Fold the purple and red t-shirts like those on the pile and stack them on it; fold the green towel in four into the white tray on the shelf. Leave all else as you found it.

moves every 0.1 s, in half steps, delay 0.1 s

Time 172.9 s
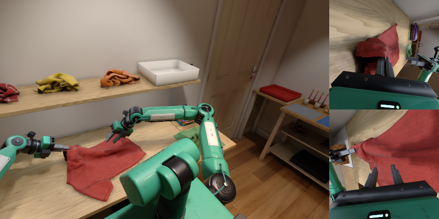C530 R437656422434575488562562548036e565618443 L384664410562557554561422512003e361647289

hold
hold
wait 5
L502496499
L503490497505498505500
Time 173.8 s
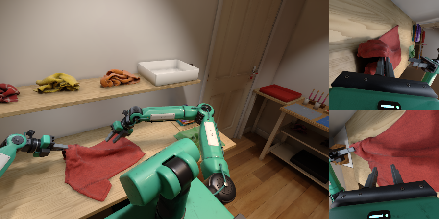C530 R437656422435575488562562548036e565618443 L383663411560559555564424512003e361645290

L503482497509498513500
L503474495514498516500
L503470495518496519500
L501470494520496519500
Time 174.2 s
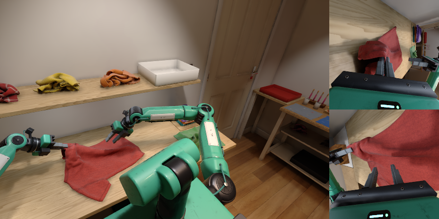C530 R437656422434575488562562548036e565618443 L383660410554559560570429507003e361644287

L501470496518496519500e499484479
L501474496516496517500
L503476497513498514500
L503486497508500508500
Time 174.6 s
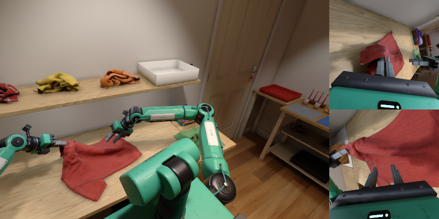C530 R437656422434575488562562548036e565618443 L383654409544558569579438501003e360642281

hold
hold
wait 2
L502498500500500502500
L496506507501498502500
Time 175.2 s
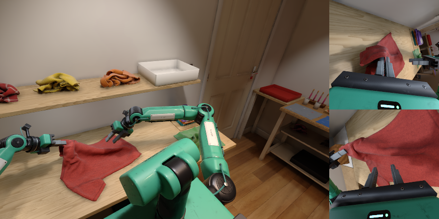C530 R437656422435575488562562548036e565618443 L383653409543557570580440500003e360641280

L488516515501498504500
L485528517500498506500
L488536514502496507500
L502536499499496506500
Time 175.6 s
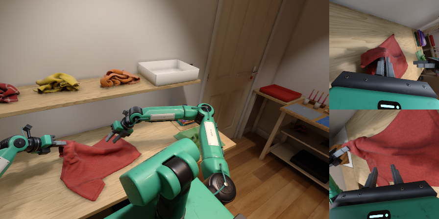C530 R437656422435575488562562548036e565618443 L381658412540558571582443501003e360642282

R502498499 L513532481495496503500
L520528470491496502500
L523530467490496499500
L525528467488498499500
